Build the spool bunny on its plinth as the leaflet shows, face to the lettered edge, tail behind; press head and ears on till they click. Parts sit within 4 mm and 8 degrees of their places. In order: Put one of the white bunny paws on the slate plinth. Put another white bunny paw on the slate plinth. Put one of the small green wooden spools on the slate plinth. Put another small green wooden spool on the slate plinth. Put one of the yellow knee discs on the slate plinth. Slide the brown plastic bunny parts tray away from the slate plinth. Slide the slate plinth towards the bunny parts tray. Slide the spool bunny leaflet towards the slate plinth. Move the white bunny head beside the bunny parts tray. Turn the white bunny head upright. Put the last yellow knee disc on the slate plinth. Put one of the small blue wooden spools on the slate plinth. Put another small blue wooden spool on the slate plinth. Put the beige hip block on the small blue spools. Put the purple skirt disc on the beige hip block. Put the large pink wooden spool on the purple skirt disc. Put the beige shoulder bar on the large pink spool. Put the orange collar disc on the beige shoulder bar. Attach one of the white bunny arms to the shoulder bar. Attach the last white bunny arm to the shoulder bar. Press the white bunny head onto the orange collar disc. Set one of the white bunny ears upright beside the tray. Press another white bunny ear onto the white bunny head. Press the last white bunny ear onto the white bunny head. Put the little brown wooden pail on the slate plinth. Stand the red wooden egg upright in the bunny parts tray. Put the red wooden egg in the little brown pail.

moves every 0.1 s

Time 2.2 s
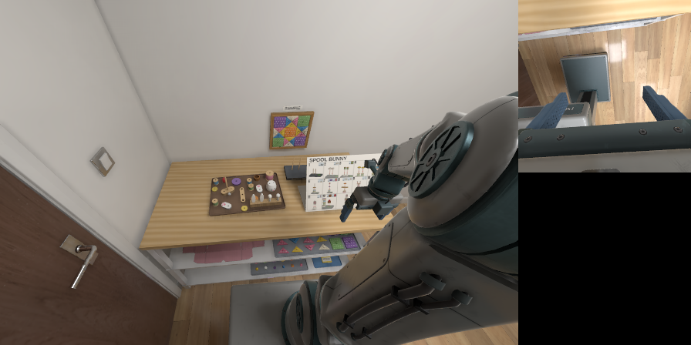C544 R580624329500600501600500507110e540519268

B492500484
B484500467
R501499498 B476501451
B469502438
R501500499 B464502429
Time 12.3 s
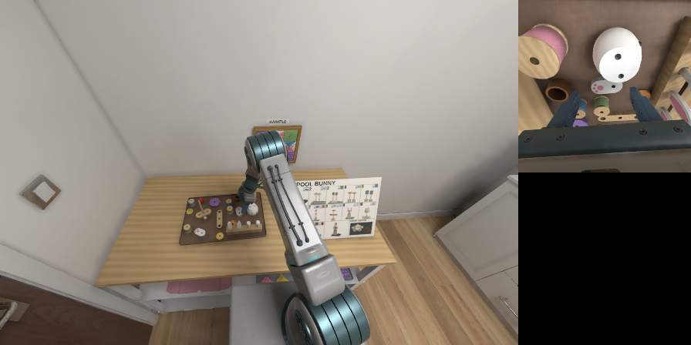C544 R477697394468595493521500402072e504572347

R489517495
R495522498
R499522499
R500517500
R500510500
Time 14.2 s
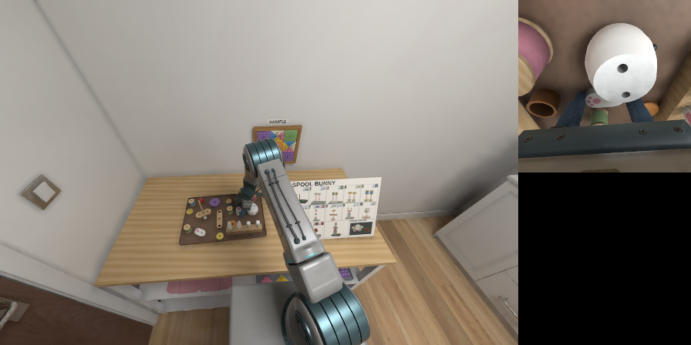C544 R473708393468595493522500402056e502580349

R500474500
R501465500500498500500
R504458503500492500500
R507457504499486500500
R510464505499482500500
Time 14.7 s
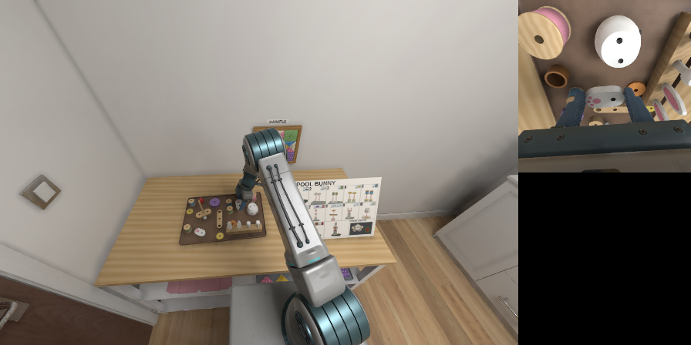C544 R475690394469595490531500405056e503568344

R511473505499481500500
R511481506500480501500
R510486506500480501500
R511489506500480500500e502504503
R510490506499480500500
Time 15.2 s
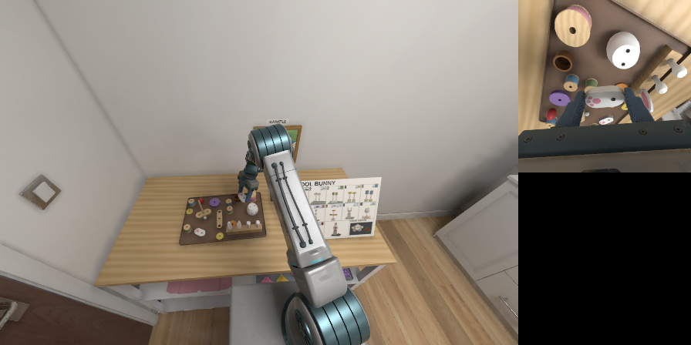C544 R480680396474595480561500421056e506566344

R510491506500480500500
R511493506500480500500
R512494506500480500500
R512495506499480500500
R511495506500480500500
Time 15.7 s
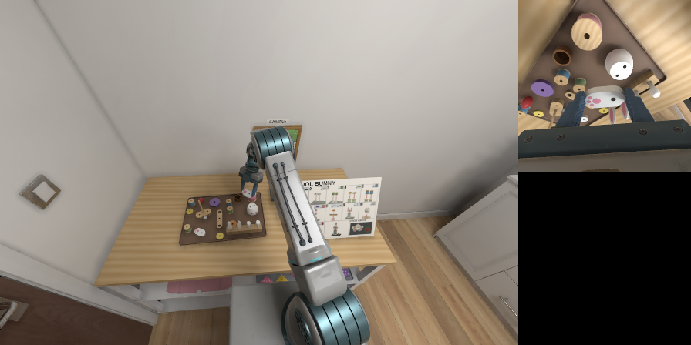C544 R486676399483595472585500447056e508569347

R511496506500480500500
R511496506500480500500
R512497507500480500500
R512497507500480500500
R512498506500480500500
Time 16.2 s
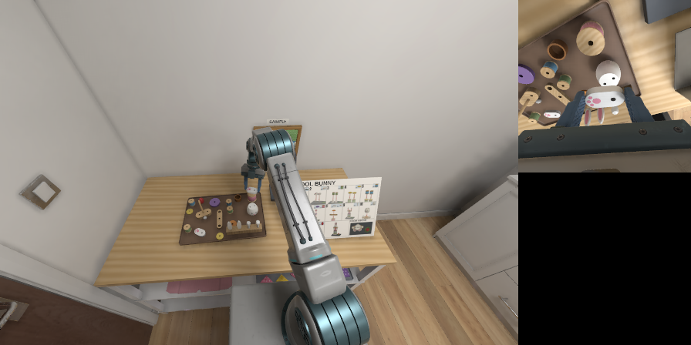C544 R492675403494595468598500479056e509573349

R511499506500480500500
R511499507499480500500
R512498507500480500500
R512498507500480500500
R512498507500480500500
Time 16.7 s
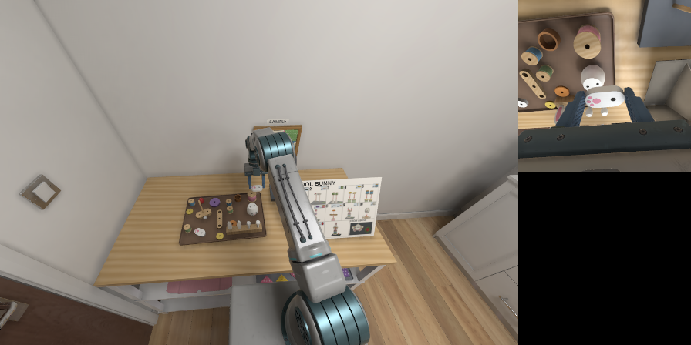C544 R497674406505595468599500514056e510575350

R512498508500480500500
R512499508500481500500
R511498507500481500500
R511498507500480500500
R511498508500480500500
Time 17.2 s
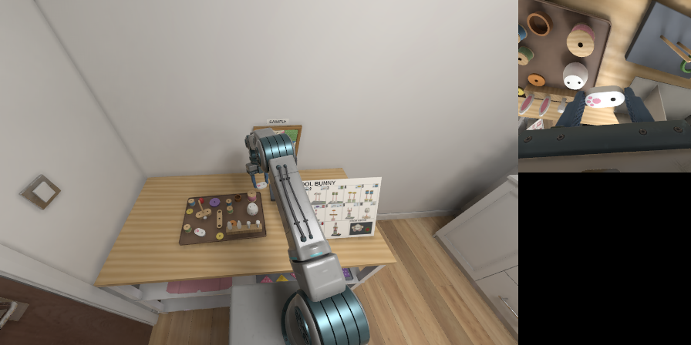C544 R503673410516594471588500547056e511577351

R512498508500480500500
R512499508500480500500
R511499508500480500500
R511498508500480500500
R511498508500480500500
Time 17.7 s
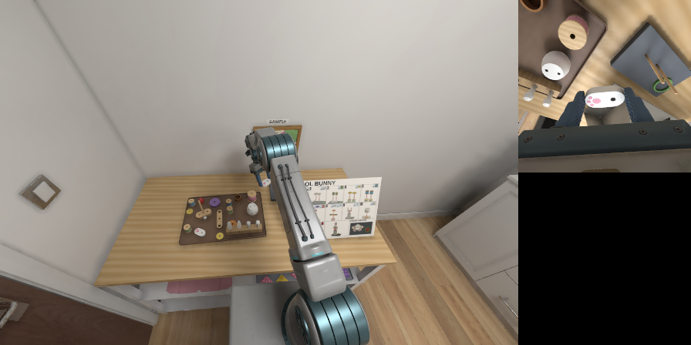C544 R508672413524594477569500572056e512576351

R511498508500480500500
R511498509500480500500
R511498509500480500500
R511499508500480501500
R510499508500480501500
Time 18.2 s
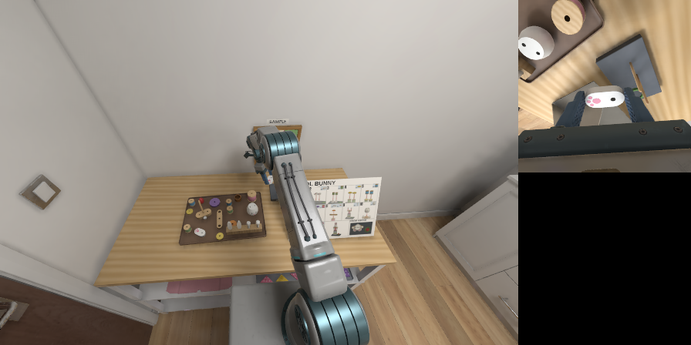C544 R514672418531594488537500593056e514574351

R510498509500480500500
R510498509500480500500
R510498508500481500500
R509498507500483500500
R507499505500487500500
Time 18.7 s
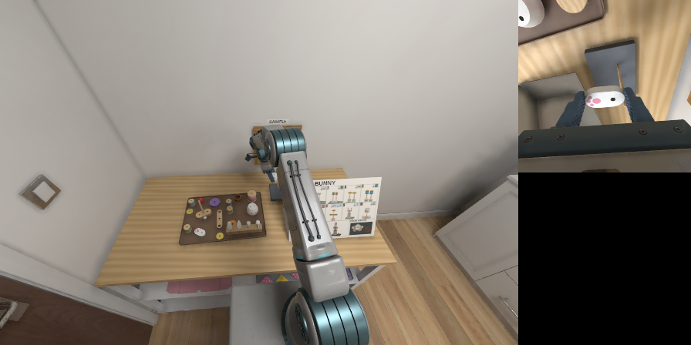C544 R519671422533594498505500600056e517571350

R504499504500491500500
R503499502500495500500
hold
hold
hold
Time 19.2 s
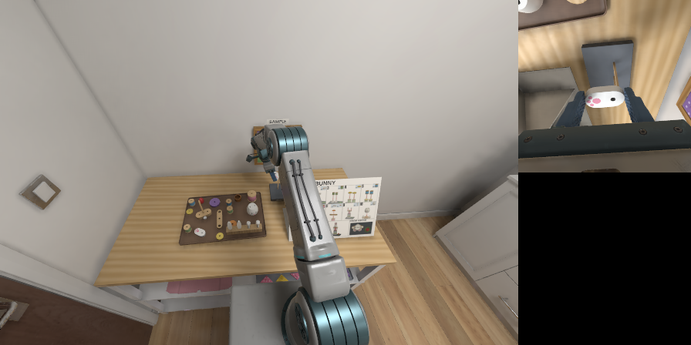C544 R521670423533594501496500600056e518570350

R508502505500499500500
R516505509
R518511509500499501500
R512515506
R506516503
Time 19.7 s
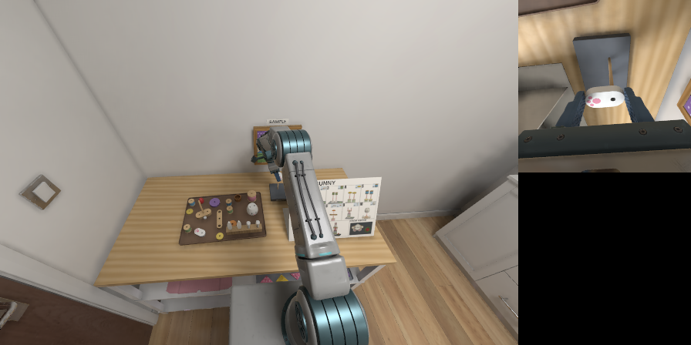C544 R526675427532595502494500600056e522574352

R502514501
R501511500
R500510499
R500512500
R500516500
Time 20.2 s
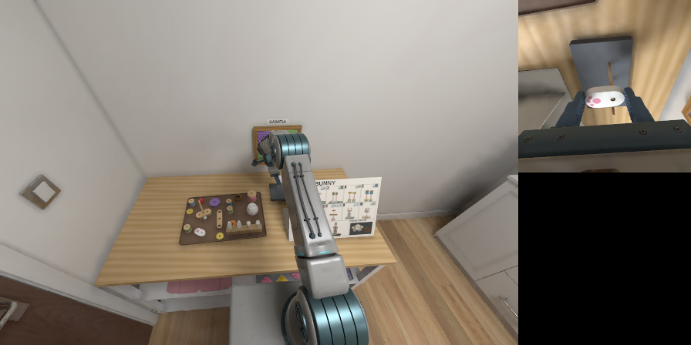C544 R527681427532595502494500600056e522577354

R500522500
R500526500
R500529499
R500529499
R500529499
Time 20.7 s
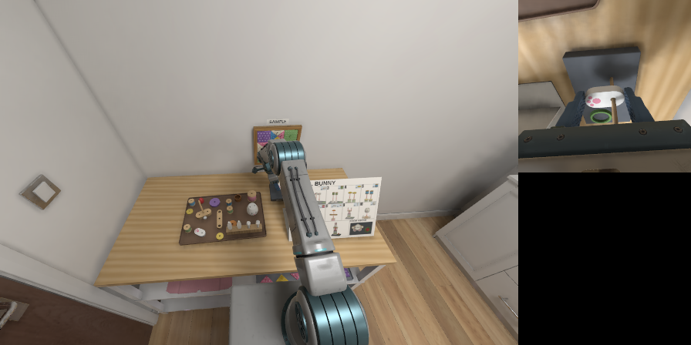C544 R527693427532595501495500600056e521586357

R500527500
R500522500
R500515500
R500507500
hold
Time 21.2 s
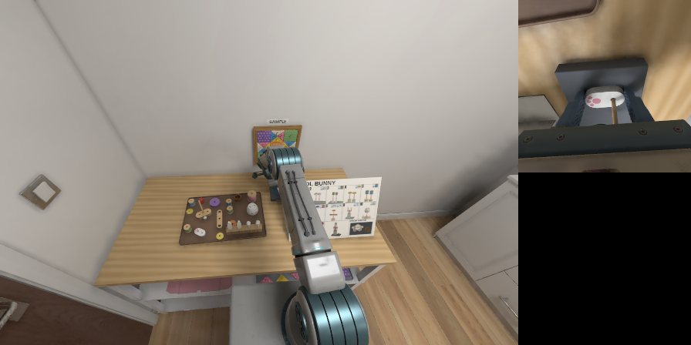C544 R527703427532595502494500600056e520593359

hold
R500501500500500500511
hold
hold
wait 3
R501493500
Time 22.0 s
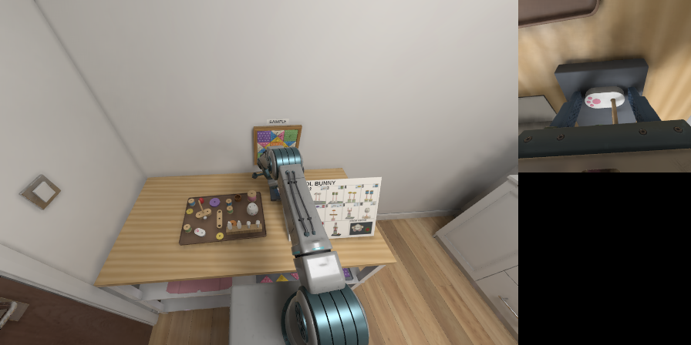C544 R527703427532595502494500600067e520593359

R500485500
R500472500
R500463499
R499452500
R497448498500499500500
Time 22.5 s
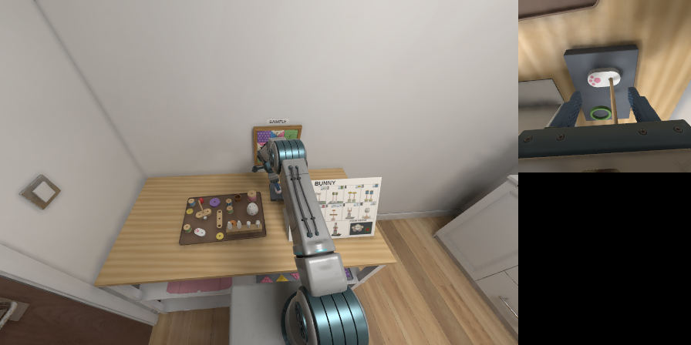C544 R527688427532595502494500600067e521582356

R488448493500496500500
R478454486499493499500
R466469479499490499500
R459486473500487499500
R455501470500486499500
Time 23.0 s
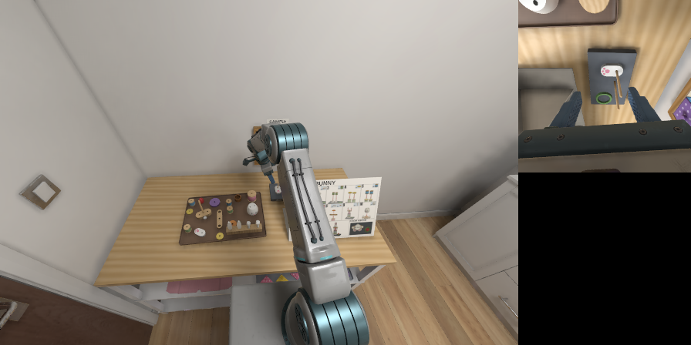C544 R514670419533594507481500598067e516565346

R454509469500485499500e472487484
R454514470500486499500e471493486
R455515470500486499500e472495486
R455515470500486499500
R455514470500485499500
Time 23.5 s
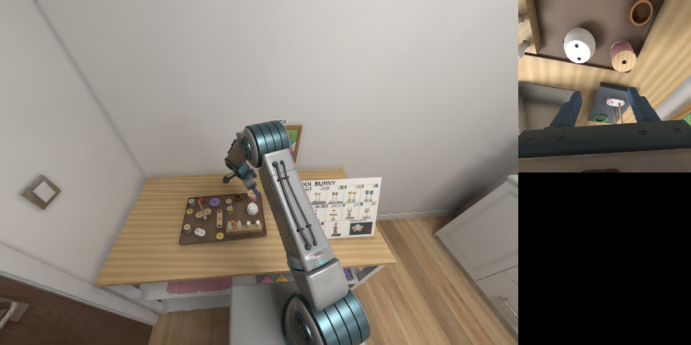C544 R494675405532594514459500591067e502561339

R454514470500485500500
R454515470500485500500
R455515470500486500500
R455515470501486499500
R454515470501486499500
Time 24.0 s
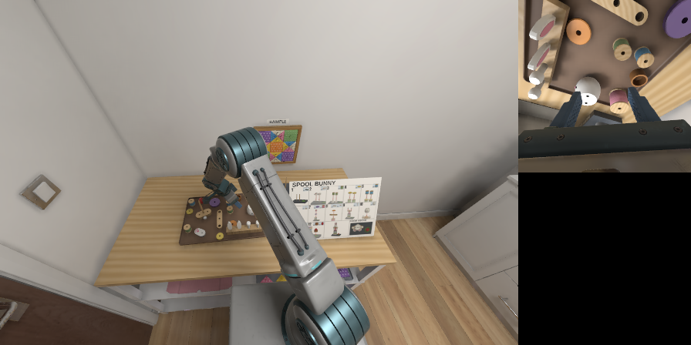C544 R469683389528593523436500577067e488562332

R454515469501485499500
R454514470500485500500
R455515470500485500500
R454515470501486500500
R454515470501486500500
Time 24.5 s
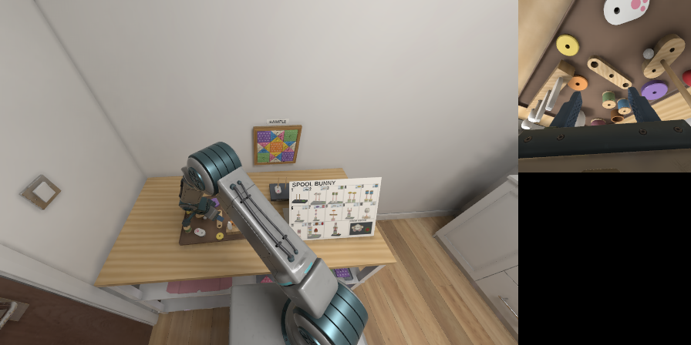C544 R448690375523593530420500560067e474567323

R456513471501486500500
R462512475500487500500
R471509481500491500500
R480506488500494500500
R489504493
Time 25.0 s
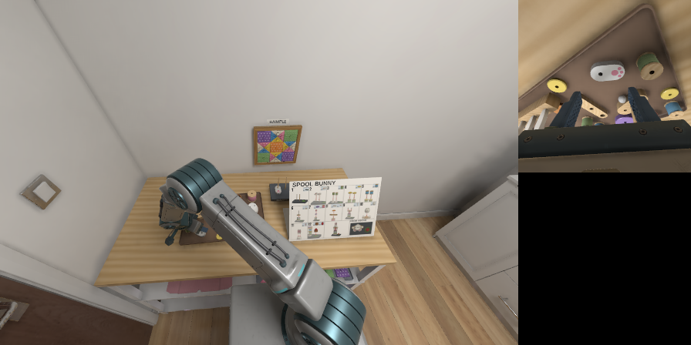C544 R428696362516592535409500542067e465573317

R494502496500498500500
hold
hold
hold
R501507499
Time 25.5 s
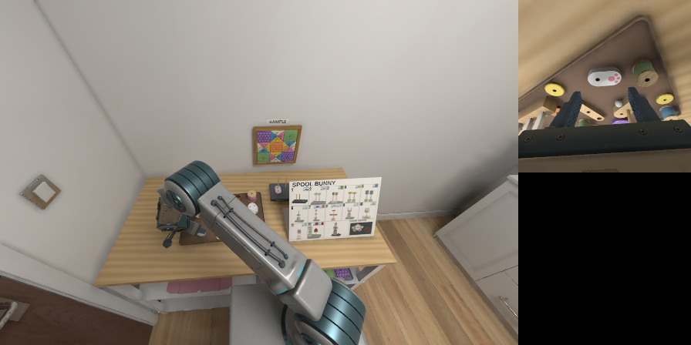C544 R426697361516592535408500540067e465574316

R501514499
R501521499
R500521500
R500519500
R500514500
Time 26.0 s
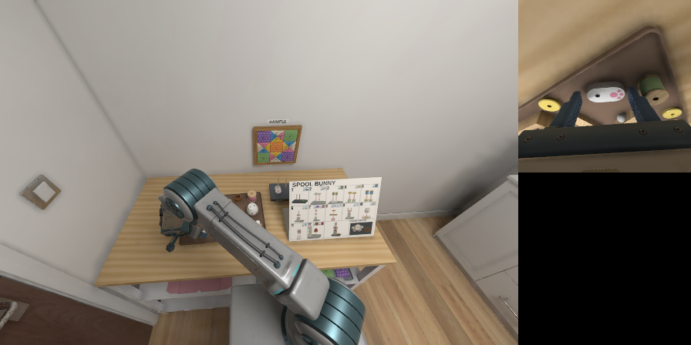C544 R426706361516592535408500540067e462580317

R501508500
hold
hold
R500499500501500500460
R500500500501500500460
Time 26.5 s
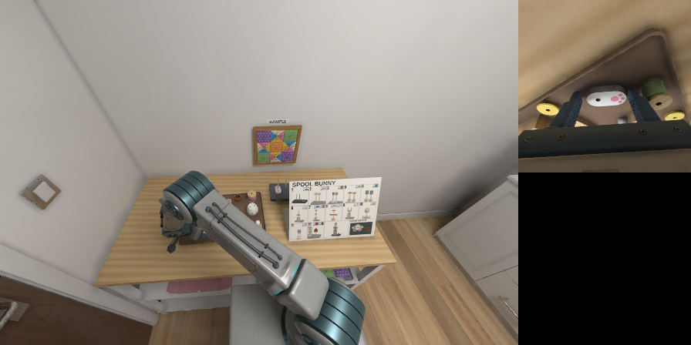C544 R426708361516592536408500540057e461582317

R500500499500500500460
R500500500500500500490
R500500500500500500490
R500500500500500500490
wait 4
R500494500
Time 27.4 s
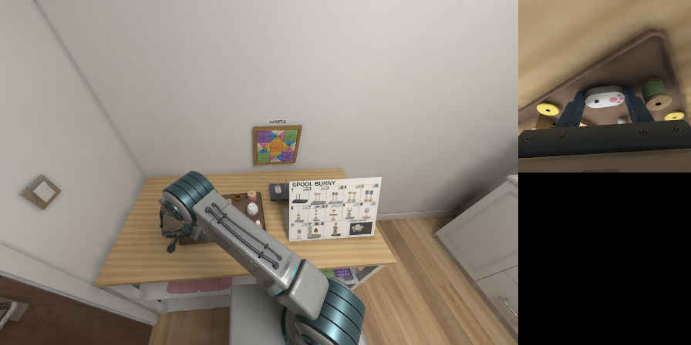C544 R426708361516592536408500540057e461582317

R501487500
R502474501500502500500
R505466502500505500500
R511462506500511500500
R518465509500516500500
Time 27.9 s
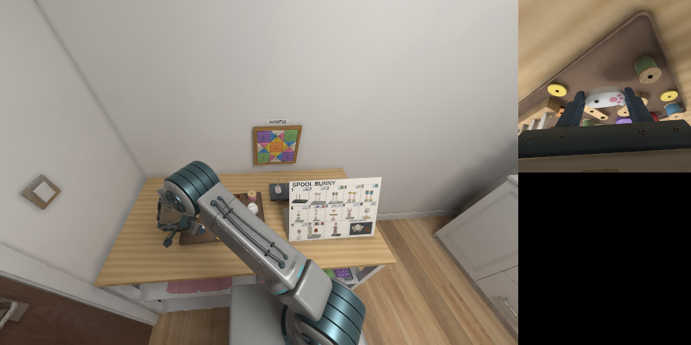C544 R428697361517592535410499544057e465572316

R521473511500519500500
R520481511500520499500
R520488510500520499500
R520491511500520500500
R522494510500520500500
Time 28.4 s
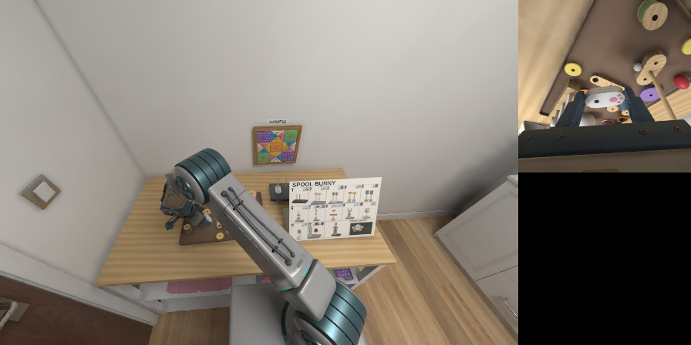C544 R438686366528592528429500571057e471567319

R522495510500520500500
R520496510500520499500
R520496510500520499500
R520497509500520500500
R520497509500520500500
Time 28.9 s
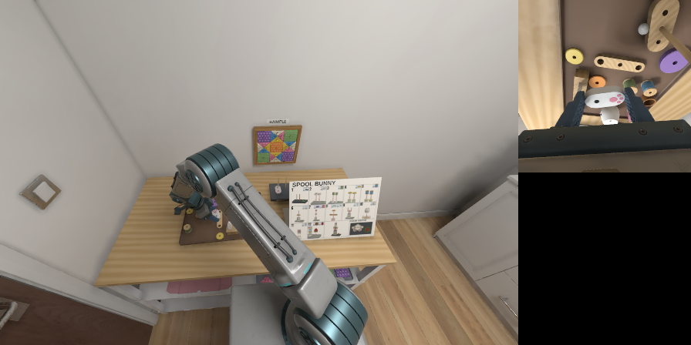C544 R448684371536592516458500591057e475567324

R520497509500520500500
R520497510500520500500
R520497510500520500500
R519496509500520500500
R519497509500520500500
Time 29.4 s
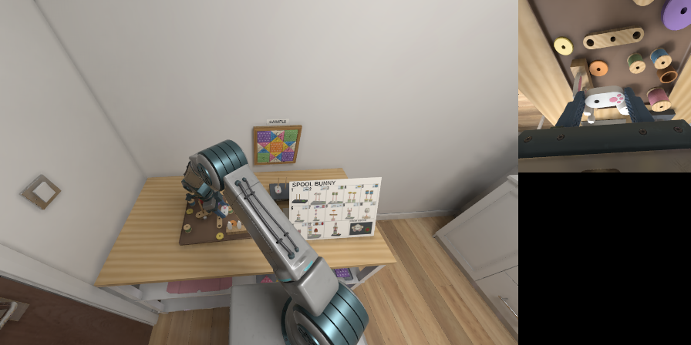C544 R459682376539592502495500600057e480568329

R519497509500520500500
R520497510500520500500
R519496509500520499500
R519497509500520499500
R518497509500520500500
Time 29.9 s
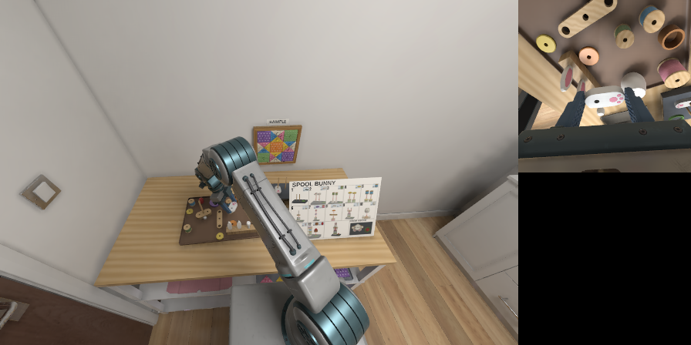C544 R467681381538592490527500596057e485570335

R519497510500520500500
R519496510500520500500
R518497509500520500500
R518497509500520500500
R518497510500520500500
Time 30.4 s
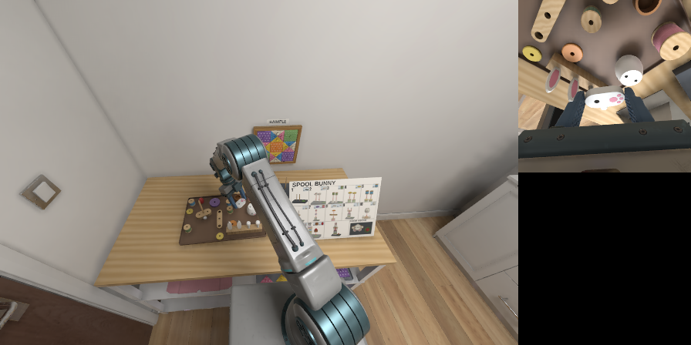C544 R477679386531592476561500579057e492571340

R518496510500520500500
R518497510500520500500
R517496510500520500500
R518497510500520500500
R517497510500520500500
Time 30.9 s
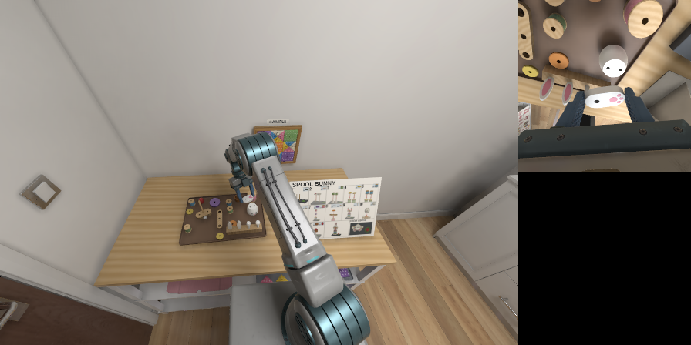C544 R486677391521592467584500554057e499572344

R518497510500520500500
R517497510500520500500
R517497510500520500500
R517497511500520500500
R517497511500520500500
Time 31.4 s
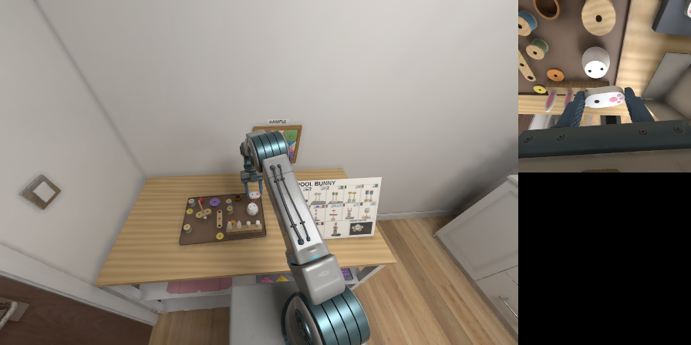C544 R494676395509592462597500525057e507573348

R518497511500520499500
R518496511500520499500e511502504
R517496511500520500500
R517497511501520500500
R518497512501520500500
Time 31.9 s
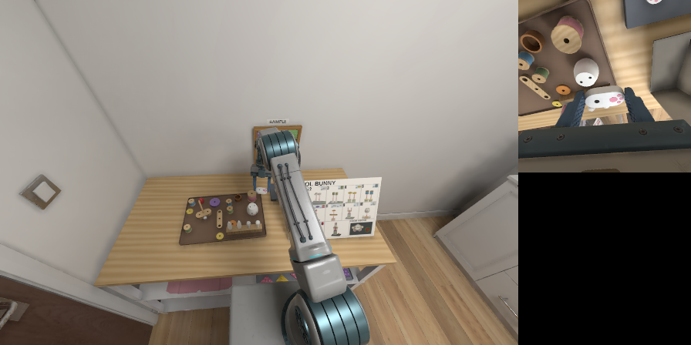C544 R504674402495592461599500486057e513574351

R517497512500520500500
R517497512500520500500
R517497512500520500500
R518497512500520500500
R518497512500520500500
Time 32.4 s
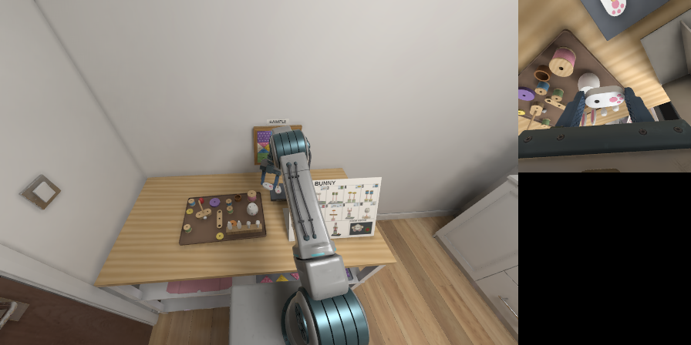C544 R512673408482592465588500453057e521575353

R517497513500520500500
R517497513500520500500
R517497512500520500500
R518497512501520500500
R518496513501520500500
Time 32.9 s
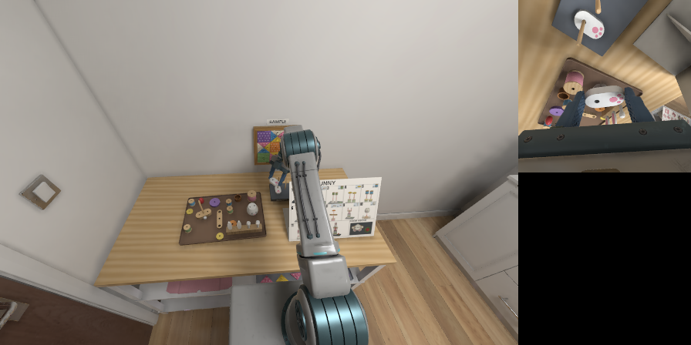C544 R521671414471592474567500426057e528575354

R518496513500520500500
R518497513500520500500
R518498513500520500500
R519497513500520500500
R519497513500520500500
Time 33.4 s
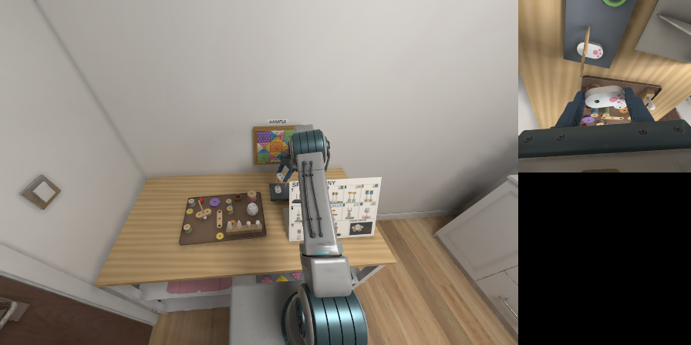C544 R530670421463592485537500407057e534575354

R519497513500520499500
R517499513501518499500
R516501511501517500500
R512507508500512500500
R507511504500508500500
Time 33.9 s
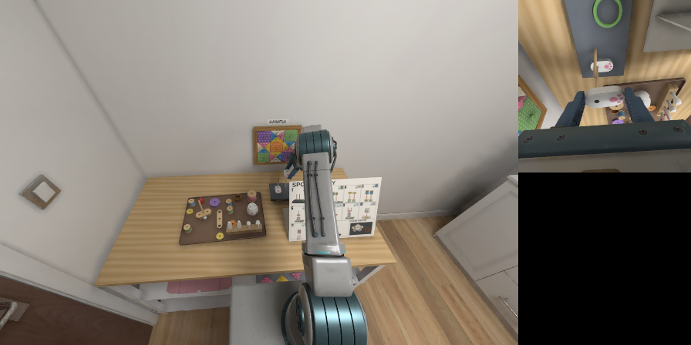C544 R538669426461592496509500400057e539576354

R502511502
R501507501500502500500
hold
hold
hold
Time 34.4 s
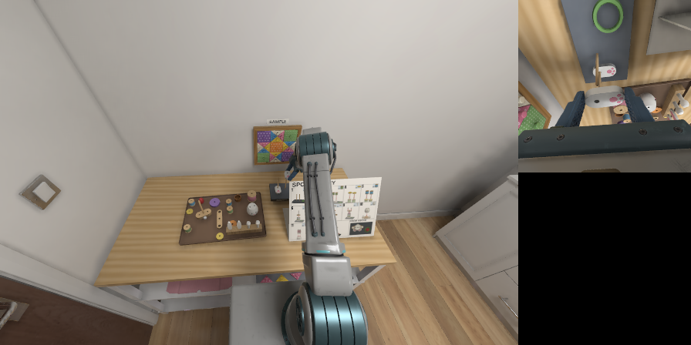C544 R539673427461592498504500400057e539578355

R500505500498498500500
R500510500496497500500
R500514500496498500500
R500512499
R500510499
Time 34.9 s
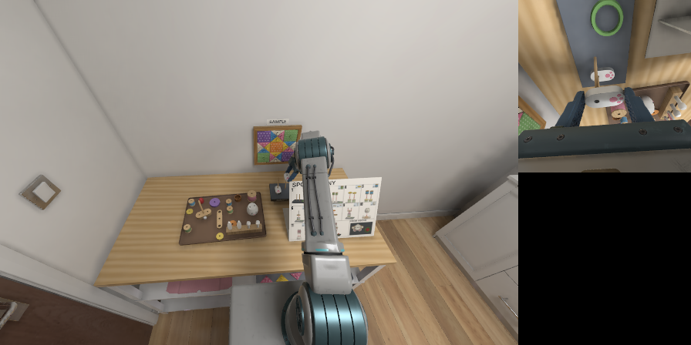C544 R539677427461592493507495400057e539583357

R500510500
R500513500
R500516500
R500522499
R500526500
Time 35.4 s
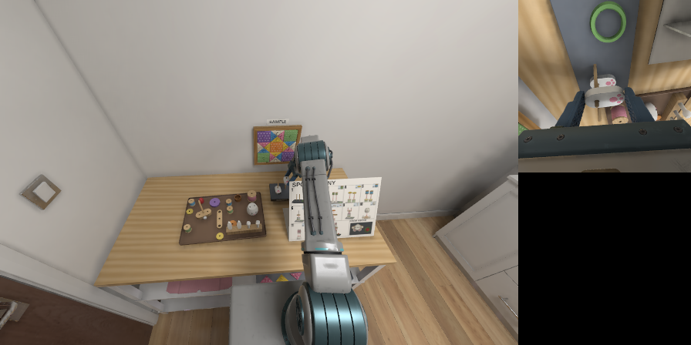C544 R539684427461592493507496400057e540588359

R500529500
R500529500
R500528499
R500527500
R500522499
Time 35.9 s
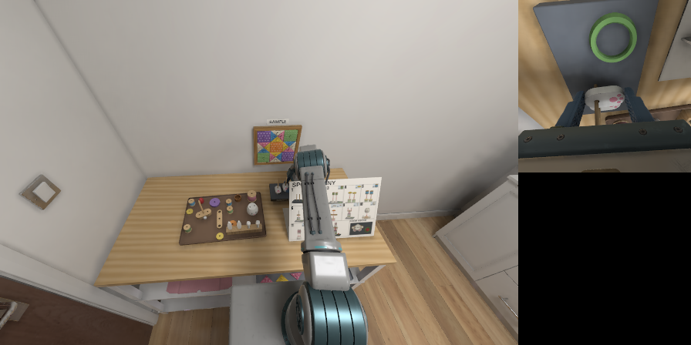C544 R539699427461592493507495400057e541598361

R500515500
R500507500
hold
hold
R500503500499500500510
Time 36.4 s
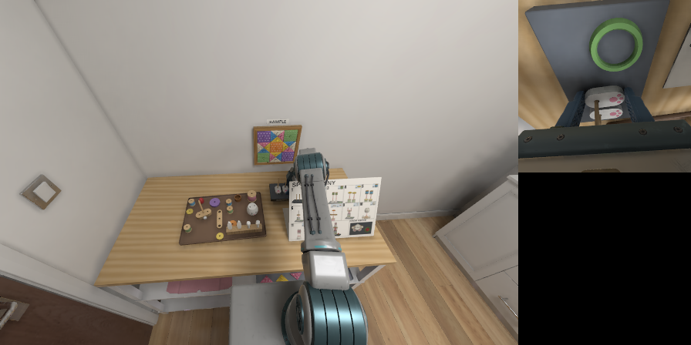C544 R539703428461592494507496400057e542601361

hold
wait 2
R500503500
hold
hold
R500496500
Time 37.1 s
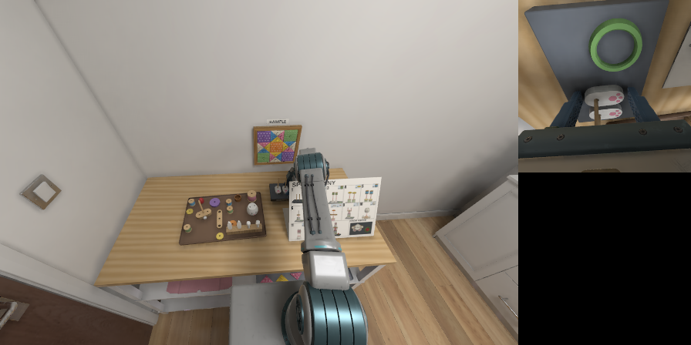C544 R539702427461592494507496400066e542601361

R500487500
R500472501e492481497
R500460500e492472495
R497449500500499499500
R494444498500498499500
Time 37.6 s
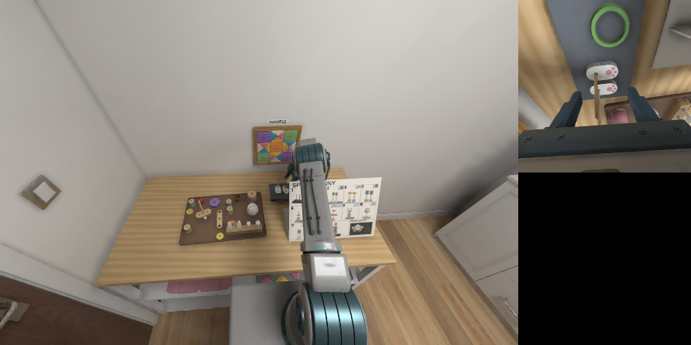C544 R538685427462592493508496400067e539590359

R484446493500493498500
R473455487500488496479
R462473483501484494500
R457490481502482494500
R455504479502481494500
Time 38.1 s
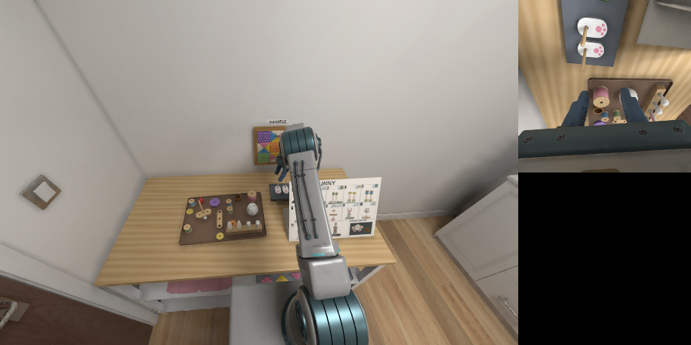C544 R523670420471595488530497405046e527573353

R455510480502481494500
R455513480503481494500
R455513480504480495500
R455513480504480495500
R455513480504481495500
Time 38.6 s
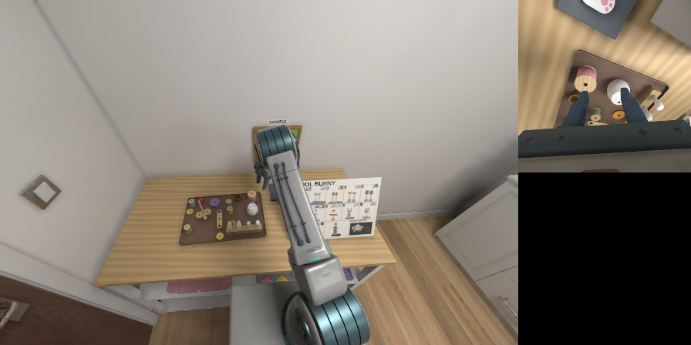C544 R500677410485598486560498420046e510569347

R454514481505481495500
R455513481505481495500
R455513481505481496500
R454513482506481497500
R454513482506481497500
